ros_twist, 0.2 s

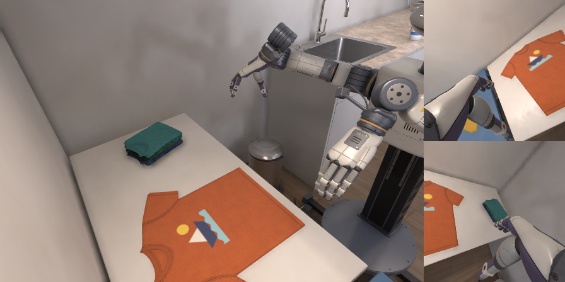R 520 -370 1113, 0 0 -100, 71 -71 0, 96, tips 15 -12 123, 21 106 124, 4 106 125, -13 107 122, -28 104 102. L 616 78 1087, 0 0 -100, -100 0 0, 96, tips 15 12 123, 21 -106 124, 4 -106 125, -13 -107 122, -28 -104 102. Base. Camera 1090 321 1567, -40 -70 -59, -84 54 -8

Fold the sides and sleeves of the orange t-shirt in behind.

right_twist: {linear: {x: 0.000, y: 0.000, z: 0.000}, angular: {x: 0.00, y: 0.00, z: 0.00}}
right_gripper: {position: 0.096}
right_thumb: {thumb_x: 0.000, thumb_y: 0.000, thumb_z: 0.000}
right_index: {index_x: 0.000, index_y: 0.000, index_z: 0.000}
right_middle: {middle_x: 0.000, middle_y: 0.000, middle_z: 0.000}
right_ring: {ring_x: 0.000, ring_y: 0.000, ring_z: 0.000}
right_little: {little_x: 0.000, little_y: 0.000, little_z: 0.000}
left_twist: {linear: {x: 0.000, y: 0.000, z: 0.000}, angular: {x: 0.00, y: 0.00, z: 0.00}}
left_gripper: {position: 0.096}
left_thumb: {thumb_x: 0.000, thumb_y: 0.000, thumb_z: 0.000}
left_index: {index_x: 0.000, index_y: 0.000, index_z: 0.000}
left_middle: {middle_x: 0.000, middle_y: 0.000, middle_z: 0.000}
left_ring: {ring_x: 0.000, ring_y: 0.000, ring_z: 0.000}
left_little: {little_x: 0.000, little_y: 0.000, little_z: 0.000}
cmd_vel: {linear: {x: 0.000, y: -0.017}, angular: {z: 0.02}}
